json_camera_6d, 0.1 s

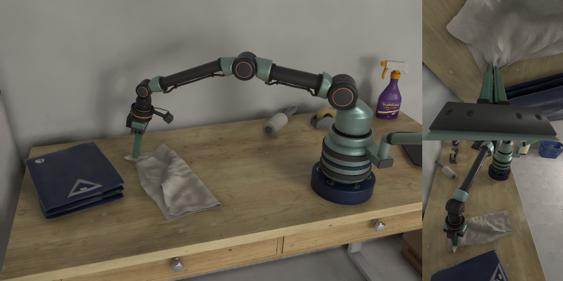R -240 41 1318, -21 82 53, -10 52 -85, 2. Camera 718, -1 -87 -50
{"arm": {"position": [-0.240, 0.041, 1.318], "rotation": [0.972, 0.232, 0.033, -0.096, 0.521, -0.848], "gripper": 0.002}}

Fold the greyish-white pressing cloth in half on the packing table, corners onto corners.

{"arm": {"position": [-0.238, 0.032, 1.329], "rotation": [0.961, 0.273, -0.042, -0.180, 0.504, -0.845], "gripper": 0.003}}
